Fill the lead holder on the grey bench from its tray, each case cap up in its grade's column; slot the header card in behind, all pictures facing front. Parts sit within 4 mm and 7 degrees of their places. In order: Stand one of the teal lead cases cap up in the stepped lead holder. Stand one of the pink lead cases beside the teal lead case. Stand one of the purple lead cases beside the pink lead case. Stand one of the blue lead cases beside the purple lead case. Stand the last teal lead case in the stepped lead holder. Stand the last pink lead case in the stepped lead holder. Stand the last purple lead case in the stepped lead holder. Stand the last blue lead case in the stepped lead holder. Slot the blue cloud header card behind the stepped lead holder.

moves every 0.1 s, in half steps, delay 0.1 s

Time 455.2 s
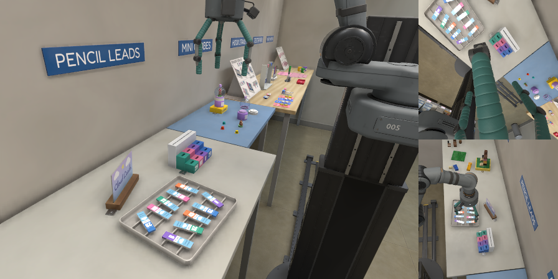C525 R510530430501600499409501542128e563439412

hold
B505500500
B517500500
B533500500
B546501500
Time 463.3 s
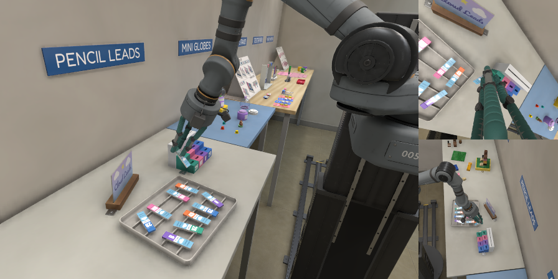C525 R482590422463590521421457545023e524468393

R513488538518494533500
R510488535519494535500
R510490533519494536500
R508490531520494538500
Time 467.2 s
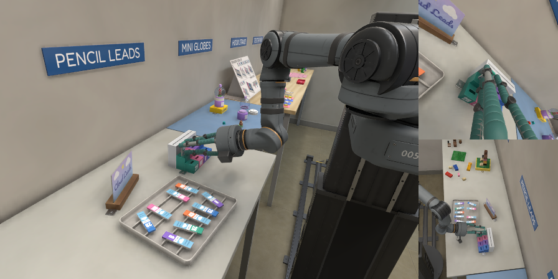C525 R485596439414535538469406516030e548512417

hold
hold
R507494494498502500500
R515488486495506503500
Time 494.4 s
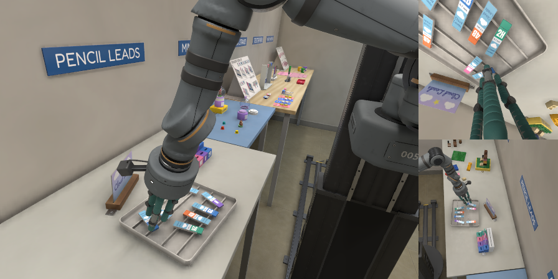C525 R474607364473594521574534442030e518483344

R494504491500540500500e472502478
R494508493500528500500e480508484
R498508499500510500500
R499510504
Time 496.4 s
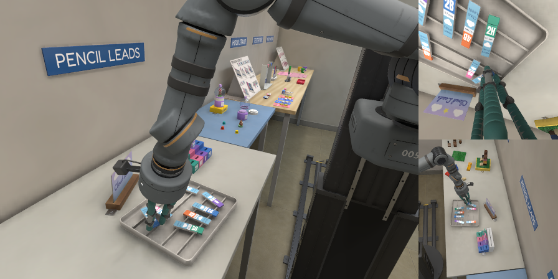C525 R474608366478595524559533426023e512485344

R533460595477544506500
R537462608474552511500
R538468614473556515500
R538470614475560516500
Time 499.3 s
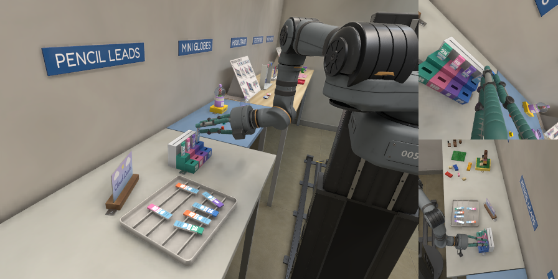C525 R498588465415534539469406514023e562504430

R500504500503500497500
R499508502505500497500
R499510502
R500510500
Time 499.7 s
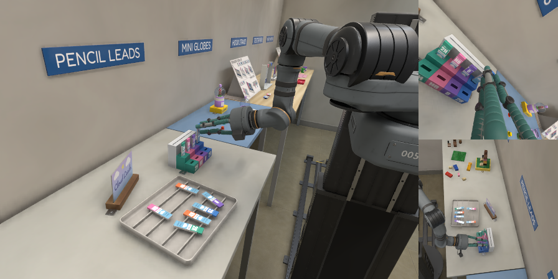C525 R497589465415534540468406512023e561504429

R502514500
R500520500
R500522500
R500522500
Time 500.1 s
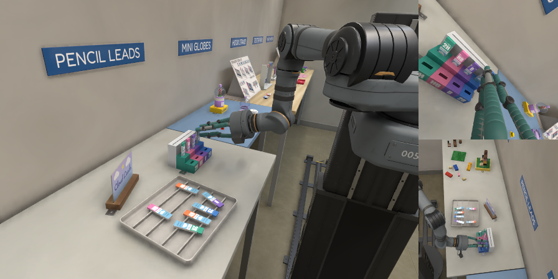C525 R497592465415534540468406512023e561507430

R500518500
R500514498
hold
hold
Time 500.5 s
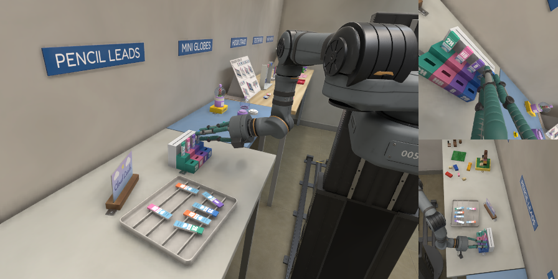C525 R498596465415534540468406512023e561511430

R500500500
hold
R500500500500500500510
R500500500500500500507
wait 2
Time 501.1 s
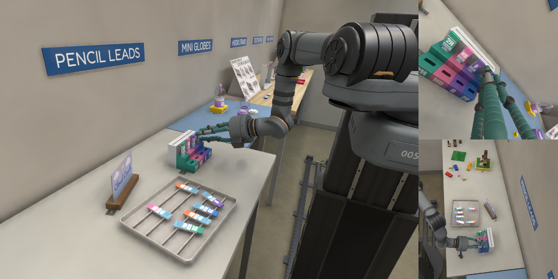C525 R498596465415535540468406512028e561511430

hold
hold
hold
hold
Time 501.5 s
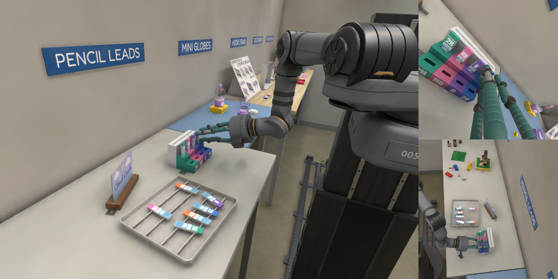C525 R498596465415535540468406512030e561511430

R502498500
R507494494
R509488485499502496500
R506484466490508492500
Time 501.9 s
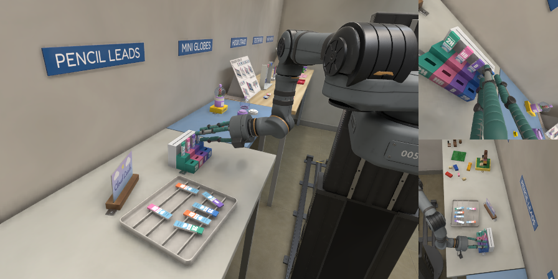C525 R498595465415535540468406512030e562511430

R501486444475516490500
R491492428460528489500
R483500422451538491500
R480506418448546496500
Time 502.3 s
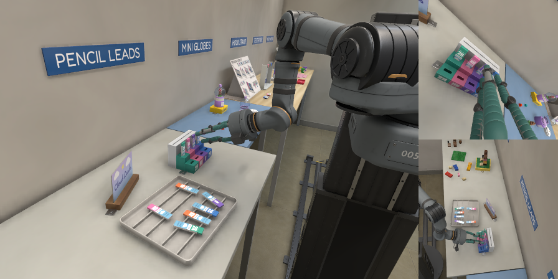C525 R499592454423548543464413532030e556498423

R483510420447550501500
R483510422450554504500
R486510425452558506500
R488510425455560509500
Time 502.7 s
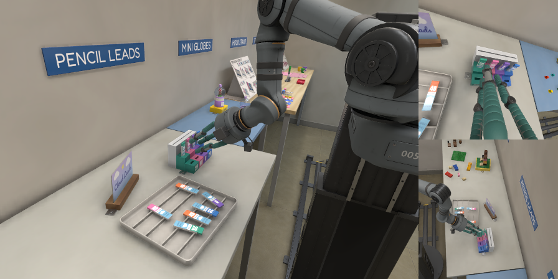C525 R495594437440565546483434573030e539487405

R490512424457560510500
R492512426460560514500
R495510429461562516500
R499510428463564515500
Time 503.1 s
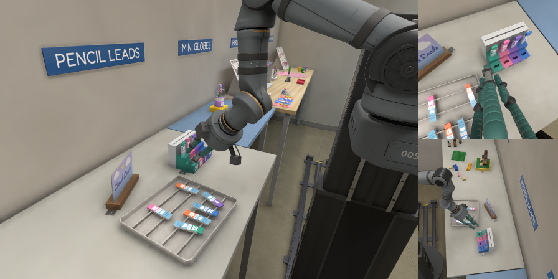C525 R493596421455576546526461589030e527481386

R499510428463562517500
R501510428465562519500
R505510429465562519500
R507510428466562521500
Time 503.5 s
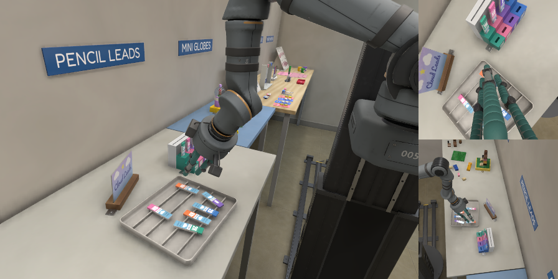C525 R493598405466584543569491572030e523478370

R509510428466562521500
R511510427466560521500
R513510427466558521500
R518510430468554520500
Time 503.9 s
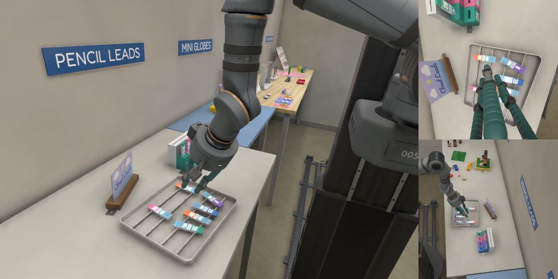C525 R495600391471589536592514538030e524476359

R518510432468548520500
R519510436468542520500
R520512439469534518500e528506489
R521514443475522516500
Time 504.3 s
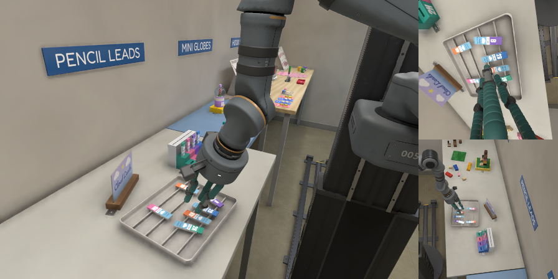C525 R499603374469592524593534490030e531476352

R517514451481512517500
R514514464487506514500
R507512478490502511500
R502510489
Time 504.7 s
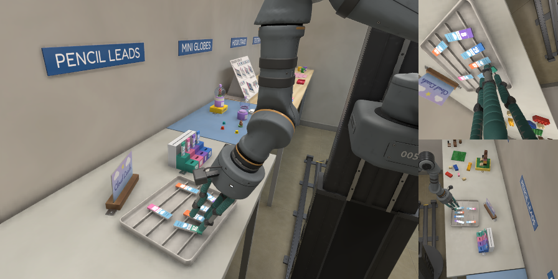C525 R503606363461591515587542474030e535480351

R499506496
hold
R500500500
hold
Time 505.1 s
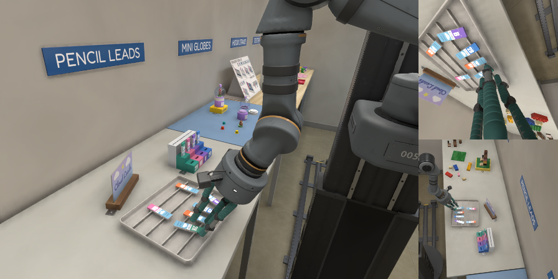C525 R503607362458590513586544473030e536481352

hold
hold
hold
R489494505
R476490510
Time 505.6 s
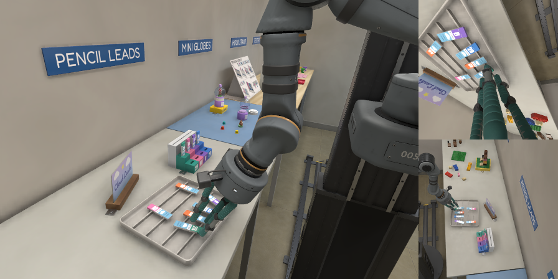C525 R503607362459590513586543473030e536481352

R468494512
R467502510498498500500
R477512508
R487520505
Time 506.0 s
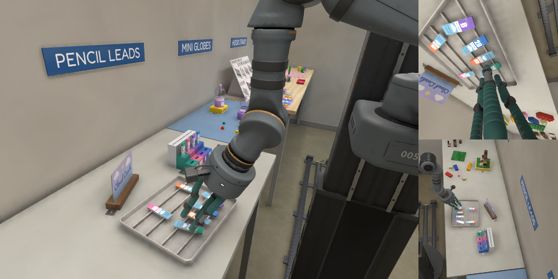C525 R496606364458590512586543474030e533481353

R493520504
R492516502
R494514501
R494510499
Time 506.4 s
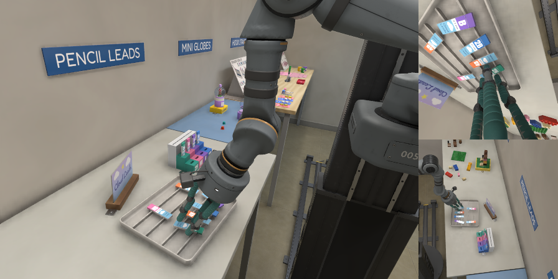C525 R495610365458590512586543474030e531485354

R494504493
R495500489
R498500490
R501498496500504500500
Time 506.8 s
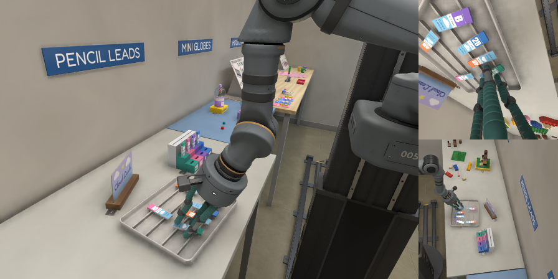C525 R493611363458590512586543474030e530486353

R505492503500518500500
R509484504500532500500
R519482495500524500500
R526484488
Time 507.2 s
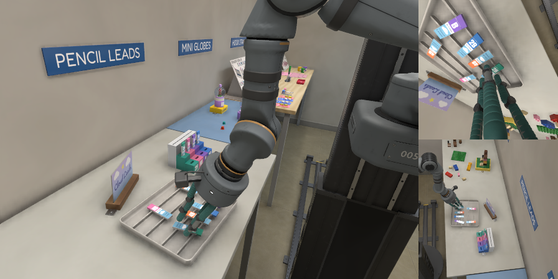C525 R495609363460590518581543461030e531484349

R530490487502502500500
R530496487
R520500489
R509500496
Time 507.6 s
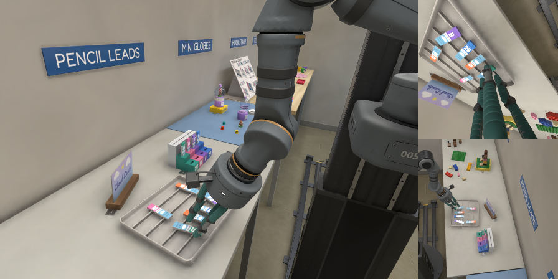C525 R501607360461590519580544460030e534482345

R502500500
hold
hold
hold
hold
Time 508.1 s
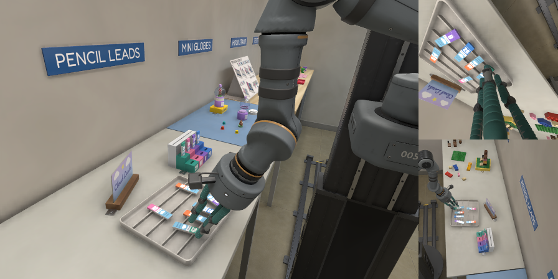C525 R502607360461590520580544460030e535482345

R502502501500482500500
R505506503498470500500
R503508503498478499500
R499508502
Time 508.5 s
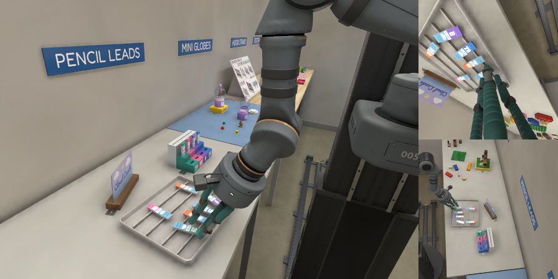C525 R503608361459590514585543470030e535482349

R494512501500498500500
R492514502
R495512503
R495508503
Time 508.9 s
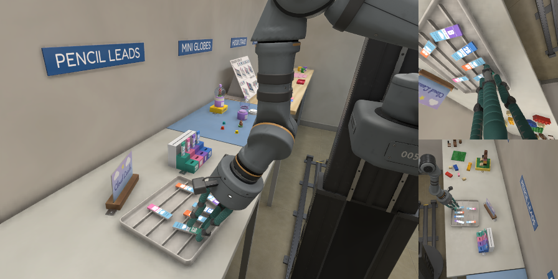C525 R501611361459590513586543472030e534485351

R498506500
hold
hold
hold
R500500500500500500489
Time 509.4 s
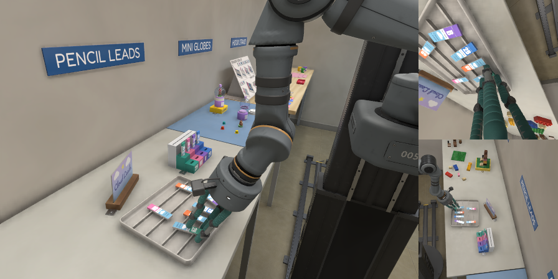C525 R501612361459590513586543472030e533486351

R502500500
hold
hold
hold
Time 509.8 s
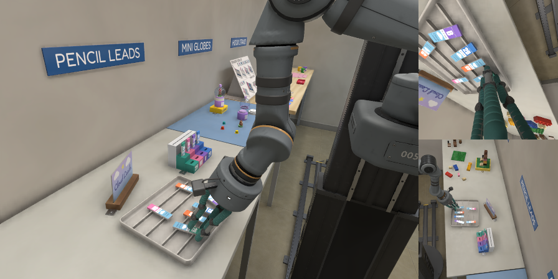C525 R501612361459590513586543472023e533486351

hold
R499490502502500500505
R496478507507496496500
R490470519518484491500
R483466531530472489500
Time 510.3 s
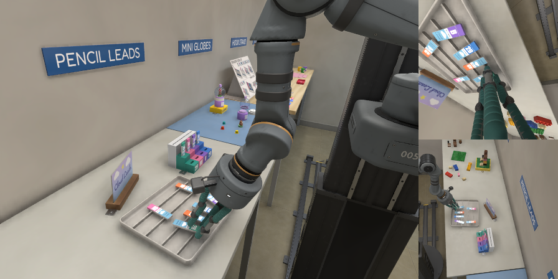C525 R501609362460590514587543474023e534484350

R479468540538462487500
R480474544543456483500
R481478548545450483500
R480478552547446480500
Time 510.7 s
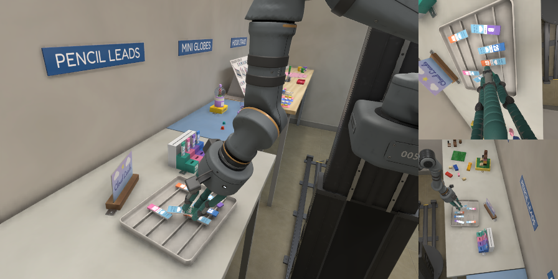C525 R497603369463589525592538503023e531478347

R482480554547444480500
R485482555546442478500
R485484557546440478500
R486484559546440476500
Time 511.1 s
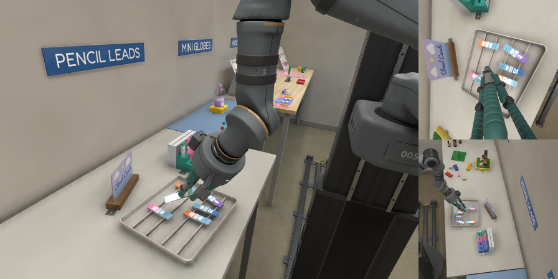C525 R493598381461582541582511556023e527478350

R490486560546440476500
R492486562546440476500
R493486564546438476500
R495488563546440476500
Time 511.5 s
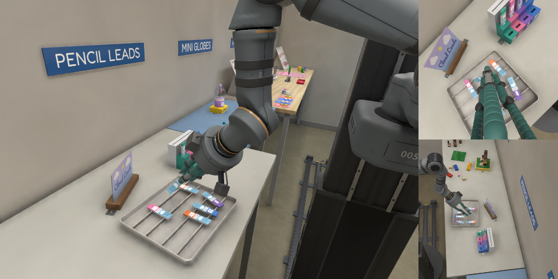C525 R490595395454574549548475584023e525481359

R497488564544440479500
R498488568547440480500
R503490569547440482500
R505490571548442486500
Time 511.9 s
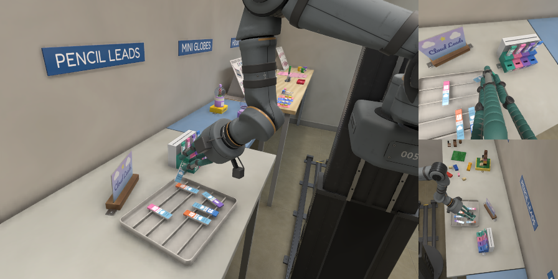C525 R489592409443566549501441581023e528485376

R510490574549442488500
R512492575550444492500
R513498571547452497500e570544609
R515502562539462501500
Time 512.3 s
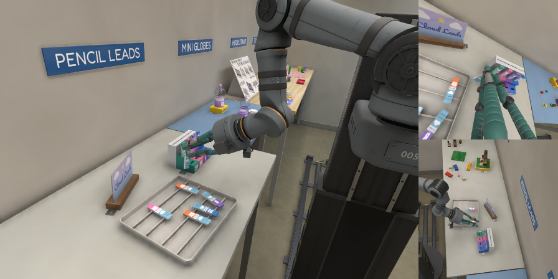C525 R491590425428554543466418547023e541492399

R513506544527474502500
R511508526515484503500
R507508511507492502500
R503506503
